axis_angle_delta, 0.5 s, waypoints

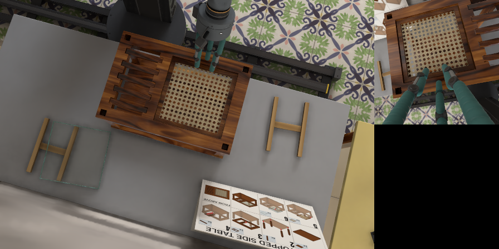R 372 404 291, 41 1 -91, 46 -86 20, 40. Base. Camera 733 450 1350, -15 -4 -99, -28 96 0

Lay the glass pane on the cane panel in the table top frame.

position: -1.6 -0.1 3.7
base: 0.0 0.0 0.0
